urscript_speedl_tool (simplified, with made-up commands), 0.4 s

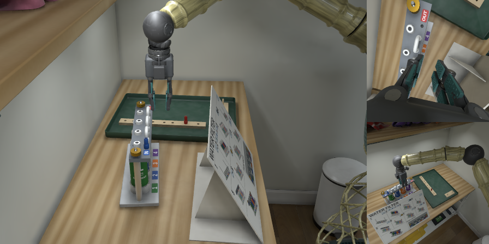R -72 510 1066, -1 100 -1, 100 1 4, 32. Base. Camera 1557, 0 48 88, 100 0 0

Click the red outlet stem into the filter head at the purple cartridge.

speedl(in_tool([0.214, 0.067, 0.056, 0.01, -0.01, 0.02]), a=5)
rq_move(183)
set_base([0.000, 0.000, 0.000])
